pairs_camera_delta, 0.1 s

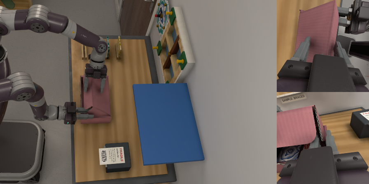R -226 104 1408, 93 6 36, 13 88 -46, 19. L -214 -13 1413, -18 87 45, -96 -5 -29, 66. Base. Camera 2265, 19 -47 -86

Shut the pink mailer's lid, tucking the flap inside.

R: position x=-21 y=+3 z=-7 rotation rx=+0.7 ry=-2.0 rz=-3.5 grip=+4 | L: position x=+0 y=+1 z=+2 rotation rx=+0.1 ry=-0.4 rz=+0.0 grip=-1 | base forward=+0 left=+0 turn_left=+0.0
